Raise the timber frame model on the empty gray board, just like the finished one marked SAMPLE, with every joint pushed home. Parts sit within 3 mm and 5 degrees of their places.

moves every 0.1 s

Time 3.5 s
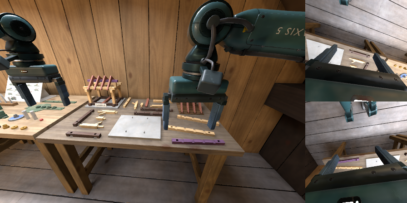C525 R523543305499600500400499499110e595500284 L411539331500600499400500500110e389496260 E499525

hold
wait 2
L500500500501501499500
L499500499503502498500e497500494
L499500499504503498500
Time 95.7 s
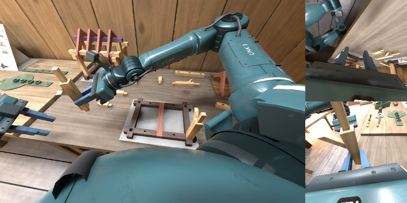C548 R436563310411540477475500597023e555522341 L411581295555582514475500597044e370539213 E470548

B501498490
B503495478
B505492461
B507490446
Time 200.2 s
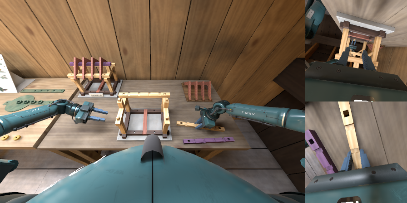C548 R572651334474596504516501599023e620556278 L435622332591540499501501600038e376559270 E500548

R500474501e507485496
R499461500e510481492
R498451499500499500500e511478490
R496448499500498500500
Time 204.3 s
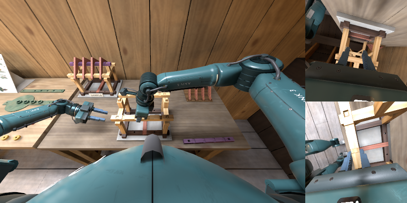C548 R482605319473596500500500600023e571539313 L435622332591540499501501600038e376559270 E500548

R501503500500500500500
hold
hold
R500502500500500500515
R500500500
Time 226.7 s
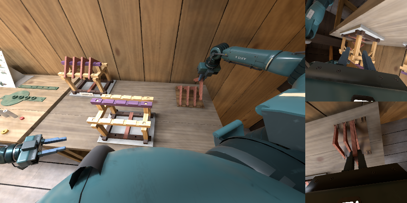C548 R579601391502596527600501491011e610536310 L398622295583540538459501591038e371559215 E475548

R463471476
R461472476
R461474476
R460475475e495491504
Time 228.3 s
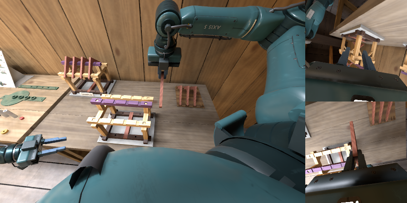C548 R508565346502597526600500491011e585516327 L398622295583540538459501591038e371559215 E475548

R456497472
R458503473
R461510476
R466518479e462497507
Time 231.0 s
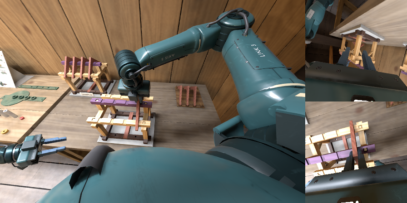C548 R484587331502596527600501491011e554520336 L398622295583540538459500591038e371559215 E475548

R501496501
R500494501498500500500
R500494500498500500500
R500498500
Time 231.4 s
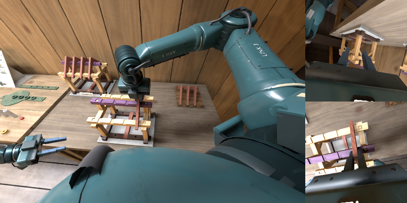C548 R484585331502597524600500491011e555519336 L398622295583540538459501591038e371559215 E475548

R500503500
R500505500
R500505499
R500506499
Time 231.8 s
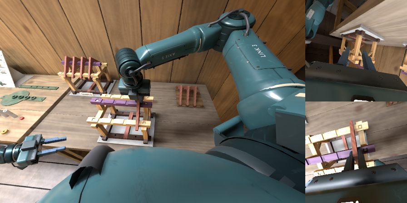C548 R484587331502597524600500491011e555520336 L398622295583540538459501591038e371559215 E475548

R500506500
hold
R500503500
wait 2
R500502500500500500515
R500501500
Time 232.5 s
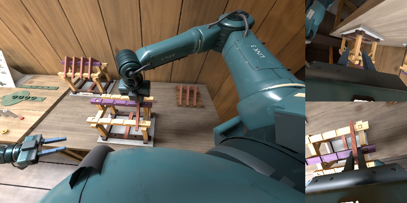C548 R484588331502597524600500491014e555521336 L398622295583540538459501591038e371559215 E475548

R500500500
hold
hold
hold
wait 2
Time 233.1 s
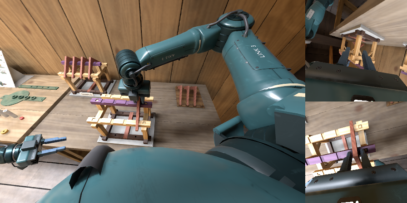C548 R484588331502597524600500491026e555521336 L398622295583540538459501591038e371559215 E475548

R500495500
R500488499
R500480497e502487497
R501475497e503485496
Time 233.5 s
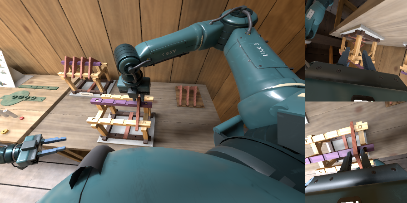C548 R484584330502597524600501491026e556518336 L398622295583540538459501591038e371558215 E475548

R506479501e509490497
R513486507500500500506e516495497
R523494514e527500496
R531501520e535506495
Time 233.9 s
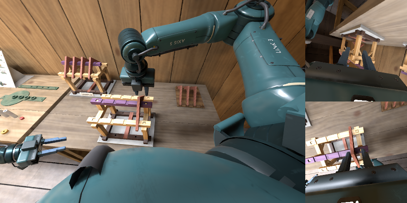C548 R490576333501597524600501492032e563515334 L398622295583540538459501591038e371559215 E475548

R537507525e541511493
R541510527e543514490
R543513529e543515487
R543514529e541514484
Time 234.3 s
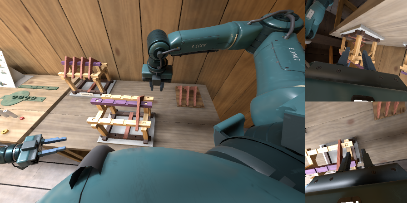C548 R507580345501597524600501492032e581521330 L398622295583540538459501591038e371559215 E475548

R542514529e536514483
R542514529e533514482
R542516529e529512482
R542517528
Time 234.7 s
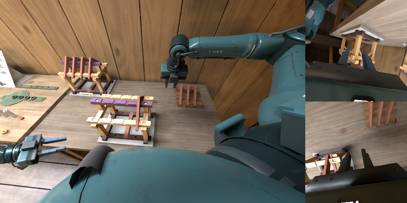C548 R523586356501597524600501492032e596526322 L398622295583540538459501591038e371559215 E475548

R542517528
R542517529
R540517529
R540517529
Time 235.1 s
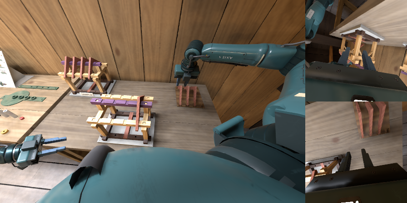C548 R543594370501597525600501492032e605532315 L398622295583540538459501591038e371559215 E475548

R540518528
R541519529
R540520529
R540521528
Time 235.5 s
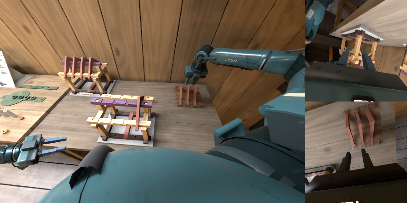C548 R559601381502597525600501492032e608535312 L398622295583540538459501591038e371559215 E475548

R539521528e496501502
R538522528
R533522527
R528523522501500499500
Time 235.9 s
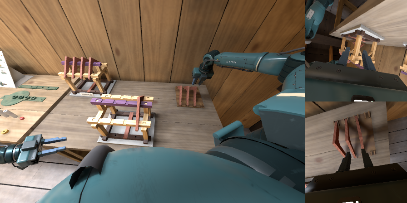C548 R578613395502597525600501491032e605536315 L398622295583540538459501591038e371559215 E475548

R518518516
R508512509
R502505503
hold
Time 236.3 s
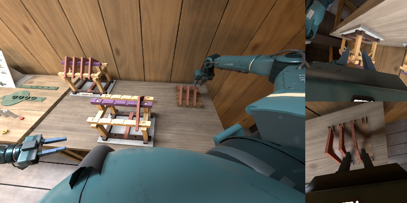C548 R583618399502597526600500492032e602538317 L398622295583540538459501591038e371559215 E475548

R500500500
hold
R500502500
R500507502
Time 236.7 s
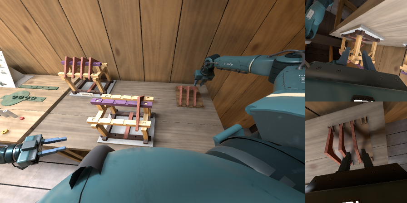C548 R583619399502597526600500491032e602538318 L398622295583540538459501591038e371559215 E475548

R500514504
R499522507
R499527509
R500524508
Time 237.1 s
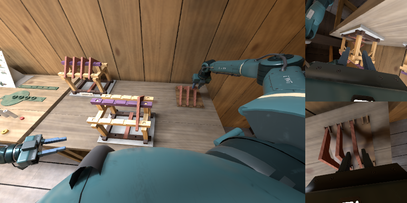C548 R583629402502597526600500491032e598542321 L398622295583540538459501591038e371559215 E475548

R500518506501500501468
R500510503
R500504501500500500500
hold
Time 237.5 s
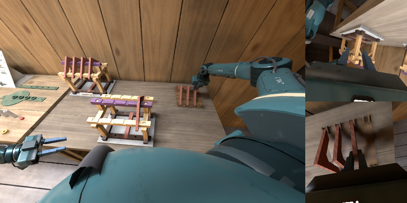C548 R583632404502597526600501491012e595545323 L398622295583540538459501591038e371559215 E475548

hold
hold
hold
R500495500
R500488499
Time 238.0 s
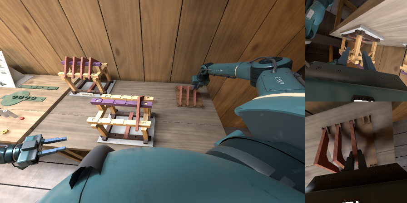C548 R583632404502597526600500491011e595545323 L398622295583540538459501591038e371559215 E475548

R499476499
R496465497
R488459492
R480459487e513481490 Le500500499
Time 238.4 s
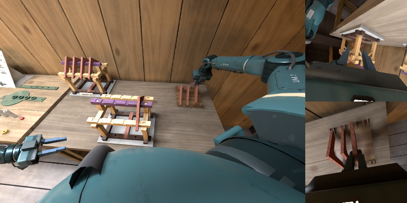C548 R580618402502596526600501492011e600539320 L398622295583540538459501591038e371559215 E475548

R472460483
R469463480
R466466479
R465468478
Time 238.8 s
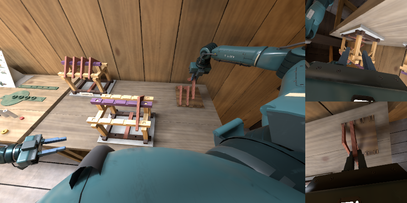C548 R567601394502596526600500492011e604533316 L398622295583540538459501591038e371559215 E475548

R464469477
R462470477
R461471477
R462473477
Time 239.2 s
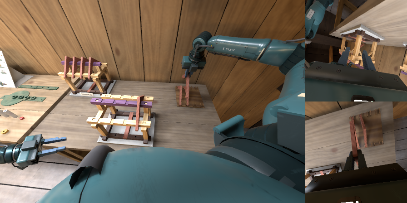C548 R551588384502596526600500491011e604530316 L398622295583540538459501591038e371559215 E475548

R461474476500500500500e488487509
R460474475e486485510
R460475474e484486511
R460477475e481486512
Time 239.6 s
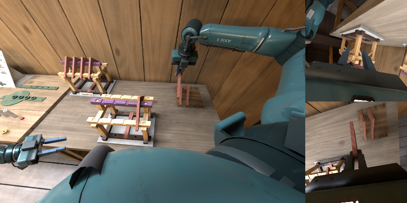C548 R534577373502596527600500491011e598525320 L398622295583540538459501591038e371559215 E475548

R460478475e477484513
R459478475
R459480475500500500500
R458481474
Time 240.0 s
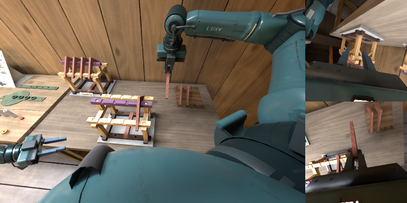C548 R516567362502596526600500491011e588518326 L398622295583540538459501591038e371559215 E475548

R458483474
R457484473e464480509
R457486473
R457488473
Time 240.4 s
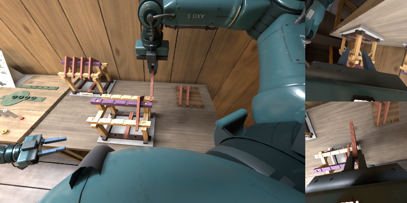C548 R498560350502596526600500491011e572510330 L398622295583540538459501591038e371559215 E475548

R456493473
R456498473
R458505474
R463512477
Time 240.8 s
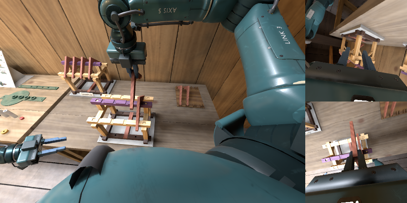C548 R479560338503597526600500491011e553506332 L398622295583540538459501591038e371559215 E475548

R471521483
R480529488e476506501
R489535493e485511503
R496536497
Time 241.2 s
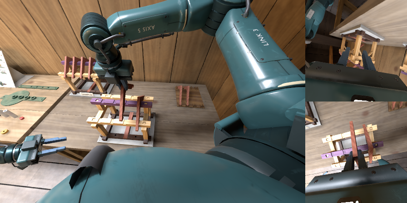C548 R469571333502597526600500491011e542509333 L398622295583540538459501591038e371559215 E475548

R499528499
R500517500
R500506500
hold
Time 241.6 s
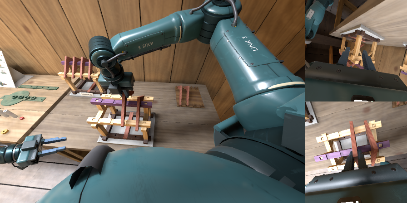C548 R469580332502597526600500492011e541513334 L398622295583540538459501591038e371559215 E475548

hold
R500504500
R499509500
R500512500
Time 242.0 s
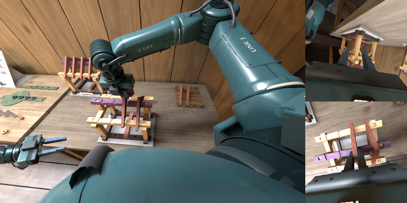C548 R469582332502597526600500491011e540514334 L398622295583540538459501591038e371559215 E475548

R500511500
R500510500
R500508500
R500506500501500500500
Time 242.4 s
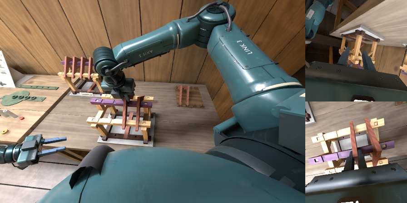C548 R469586332502597526600500491011e540516335 L398622295583540538459501591038e371559215 E475548

R500505500
R500506500
R500506500
R500504500
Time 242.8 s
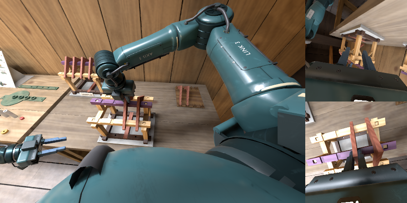C548 R469588332502596526600500491011e539517335 L398622295583540538459501591038e371559215 E475548

hold
hold
R500502500500500500515
R500501500
R500499500
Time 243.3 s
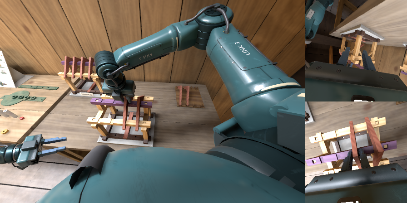C548 R469589332502597526600500491026e540517335 L398622295583540538459501591038e371559215 E475548

hold
hold
hold
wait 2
R500495499
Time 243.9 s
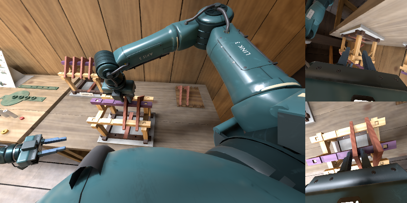C548 R469588332502596526600500491026e540517335 L398622295583540538459501591038e371559215 E475548

R500488498
R500479497
R501474497
R507477502
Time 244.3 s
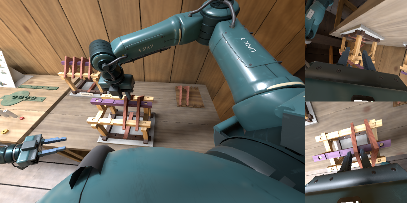C548 R469580331502596526600500491026e541513334 L398622295583540538459501591038e371559215 E475548

R515485508500500500506
R526492516
R535498522e537499500
R541503526
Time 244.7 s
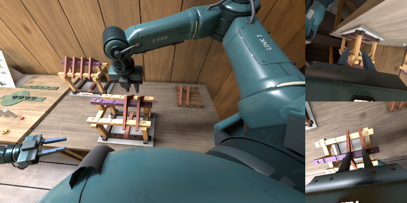C548 R480576338502596526600501491032e553512334 L398622295583540538459501591038e371559215 E475548

R543505529
R544508530
R545510530
R545511530
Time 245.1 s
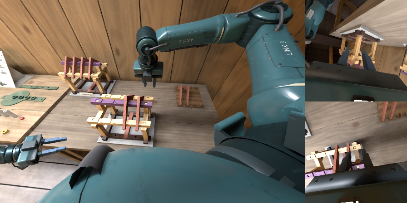C548 R499579350502596526600501491032e573517332 L398622295583540538459501591038e371559215 E475548

R544511530e537512488
R543512529e533511487
R544513530500500499500e531511486
R543514529
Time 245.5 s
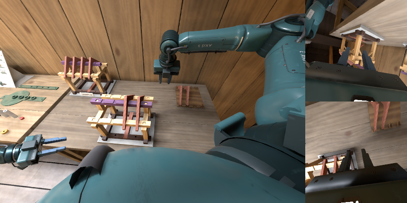C548 R518584364502596526600500492032e588522326 L398622295583540538459501591038e371559215 E475548

R543514530500500500500
R542516529
R542518529
R542518529
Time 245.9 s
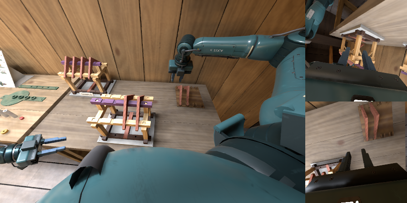C548 R534590375502597526600500492032e598528321 L398622295583540538459501591038e371558215 E475548

R541519529e510507493
R541522529500500500500e506506496
R540524529e502506499
R539527528
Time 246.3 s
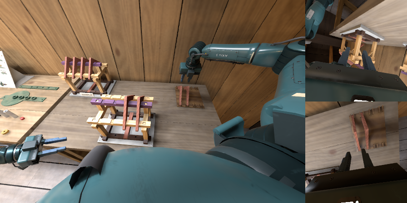C548 R553600388502597526600500492032e601532318 L398622295583540538459501591038e371559215 E475548

R535528526
R529531523
R521531518
R511524511
